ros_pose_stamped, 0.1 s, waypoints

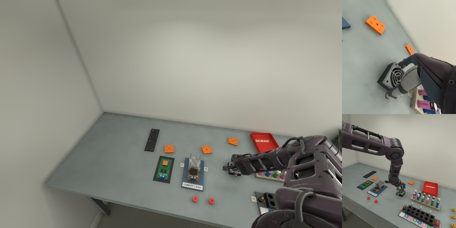R 352 -509 31, -11 -13 -99, 82 -57 -2, 73, tips 13 -4 105, 20 79 107, 6 83 105, -8 34 55, -18 33 49. Base. Camera 128 -38 758, 69 -30 -66, -41 -91 0
pose: {position: {x: 0.3525, y: -0.5094, z: 0.0306}, orientation: {x: 0.882, y: 0.464, z: -0.079, w: 0.031}}
gripper: {position: 0.0727}
thumb: {thumb_x: 0.0126, thumb_y: -0.0043, thumb_z: 0.1046}
index: {index_x: 0.0197, index_y: 0.0794, index_z: 0.1071}
middle: {middle_x: 0.0055, middle_y: 0.0827, middle_z: 0.1053}
ring: {ring_x: -0.0080, ring_y: 0.0337, ring_z: 0.0549}
little: {little_x: -0.0176, little_y: 0.0330, little_z: 0.0492}
base: {forward: 0.0000, left: 0.0000, turn_left: 0.000}

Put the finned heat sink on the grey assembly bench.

pose: {position: {x: 0.3690, y: -0.4725, z: 0.0817}, orientation: {x: 0.882, y: 0.464, z: -0.078, w: 0.033}}
gripper: {position: 0.0738}
thumb: {thumb_x: 0.0130, thumb_y: -0.0052, thumb_z: 0.1046}
index: {index_x: 0.0198, index_y: 0.0826, index_z: 0.1050}
middle: {middle_x: 0.0055, middle_y: 0.0825, middle_z: 0.1054}
ring: {ring_x: -0.0081, ring_y: 0.0345, ring_z: 0.0540}
little: {little_x: -0.0173, little_y: 0.0331, little_z: 0.0501}
base: {forward: 0.0004, left: 0.0001, turn_left: 0.000}
